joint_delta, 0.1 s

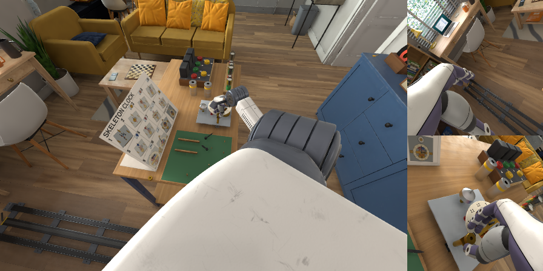R joints -15 30 34 101 31 -65 5, 398 -569 108, 0 0 -100, 89 -45 0, 25, tips 15 25 125, 24 65 125, 7 66 125, -10 40 66, -21 39 59. L joints 95 43 -68 113 68 -97 64, 538 151 493, 0 0 -100, -100 0 0, 96, tips 15 12 123, 21 -106 124, 4 -106 125, -13 -107 122, -28 -104 102. Torso joints 837. Base. Head -52 55. Camera 93 -56 738, 36 -45 -82, -78 -62 0

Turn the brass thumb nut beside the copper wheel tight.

R518501485493489496509499t502500500i500500500m500500500r500500500l499501500 L501499500500500499501500 B500500500
